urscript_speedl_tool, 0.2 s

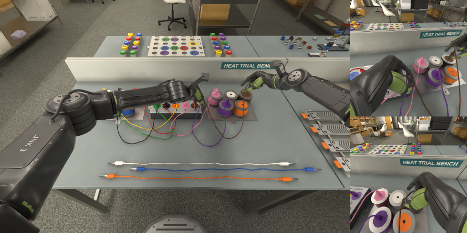R 320 475 573, -60 78 15, 19 -4 98, 16, tips 15 25 124, 15 69 126, 7 43 73, -10 41 63, -22 40 57. L 123 489 505, 61 79 5, 9 0 -100, 16, tips 15 -25 124, 15 -69 125, 6 -44 71, -10 -42 63, -22 -40 57. Base. Head 0 50. Camera 591, 0 77 64, 100 0 0

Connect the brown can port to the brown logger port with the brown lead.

speedl(in_tool([-0.030, -0.009, 0.051, 0.00, 0.00, 0.00]), a=5) # right
rq_move(213) # right
set_thumb([0.000, 0.000, 0.000]) # right
set_index([0.000, 0.000, 0.000]) # right
set_middle([-0.005, 0.001, 0.007]) # right
set_ring([0.000, 0.000, 0.000]) # right
set_little([0.000, 0.000, 0.000]) # right
speedl(in_tool([-0.031, 0.005, 0.050, 0.00, 0.00, 0.00]), a=5) # left
rq_move(214) # left
set_thumb([0.000, 0.000, 0.000]) # left
set_index([0.000, 0.000, 0.000]) # left
set_middle([0.001, -0.003, 0.012]) # left
set_ring([0.000, 0.000, 0.000]) # left
set_little([0.005, 0.001, 0.004]) # left
set_base([0.000, 0.000, 0.00])
set_head([0.00, 0.00])
